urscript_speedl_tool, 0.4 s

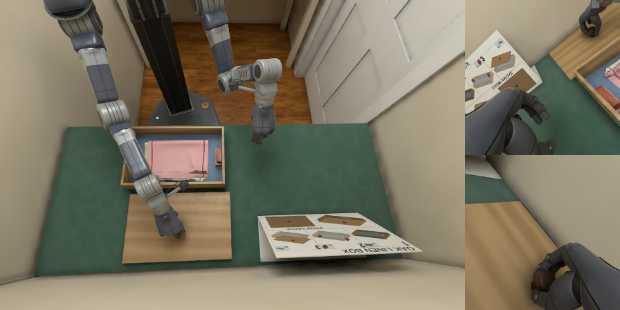R -164 905 25, 3 100 -6, 41 -7 -91, 14, tips 15 31 124, 24 60 125, 5 60 125, -10 40 61, -21 41 55. L 119 752 347, 0 100 1, -3 -1 100, 30, tips 15 -24 124, 24 -69 126, 6 -69 125, -10 -40 66, -21 -39 59. Base. Camera 1735, 5 94 33, 100 -5 0

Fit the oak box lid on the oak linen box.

speedl(in_tool([0.001, 0.009, -0.092, 0.00, -0.01, 0.02]), a=5) # right
rq_move(255) # right
set_thumb([-0.002, -0.012, 0.005]) # right
set_index([0.000, 0.000, 0.000]) # right
set_middle([0.000, 0.000, 0.000]) # right
set_ring([0.000, 0.002, -0.005]) # right
set_little([-0.001, 0.002, -0.006]) # right
speedl(in_tool([0.000, 0.000, 0.000, 0.00, 0.00, 0.00]), a=5) # left
rq_move(174) # left
set_thumb([0.000, 0.000, 0.000]) # left
set_index([0.000, 0.000, 0.000]) # left
set_middle([0.000, 0.000, 0.000]) # left
set_ring([0.000, 0.000, 0.000]) # left
set_little([0.000, 0.000, 0.000]) # left
set_base([0.000, 0.000, 0.000])
